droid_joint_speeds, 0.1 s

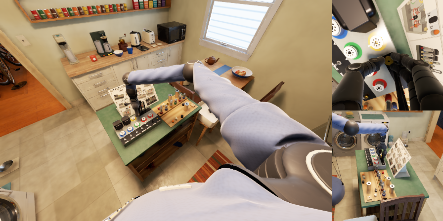R joints 80 14 -100 76 -75 -7 158, 835 41 928, 0 1 -100, 100 -9 0, 12, tips 0 -18 176, 15 17 177, -15 17 178. Torso joints 901. Base. Head -17 49. Camera 150 -11 1716, 62 -20 -76, -29 -96 1

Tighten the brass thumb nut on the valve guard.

[0.01, -0.01, -0.01, -0.01, 0.00, 0.01, -0.07, 1.00, 0.000, -0.042, 0.021, 0.000, 0.021, 0.010, 0.000, 0.031, 0.011, 0.000, 0.000, 0.000, 0.00, 0.00, 0.00]
